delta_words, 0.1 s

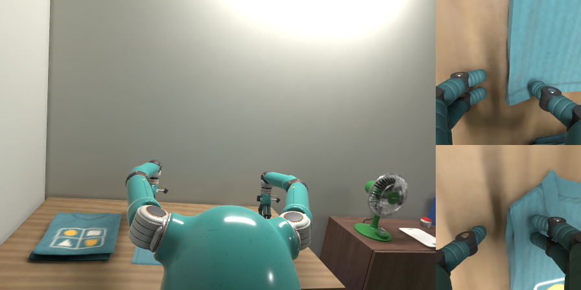R 337 640 1409, 2 98 -19, 16 -19 -97, 50, tips 0 -34 146, 12 33 146, -12 33 147. L -261 638 1317, 3 98 -18, 15 -18 -97, 51, tips 0 34 145, 12 -33 147, -12 -33 147. Base. Camera 669, 3 18 98, 99 -14 0

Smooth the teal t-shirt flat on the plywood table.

R up 6 tipaway 1t500500500i500501500m500500500 L right 1 up 6 near 1 tipaway 1 open 1t500500500i500500500m500499500 B500500500
